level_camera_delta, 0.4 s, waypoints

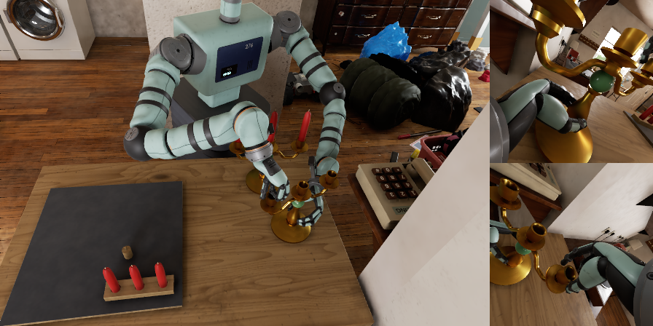R 114 600 486, 0 100 -5, 67 -4 -74, 11, tips -5 23 104, 28 54 106, 5 38 58. L 204 737 532, -85 26 -47, -48 -1 87, 31, tips 13 -16 105, 18 -58 105, 4 -60 105. Base. Camera 790, 5 71 71, 100 -7 0

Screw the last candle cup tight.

R500500500499501500489t510510500i494491498m500500499 L499502500500500500485t497480495i500510497m500508497
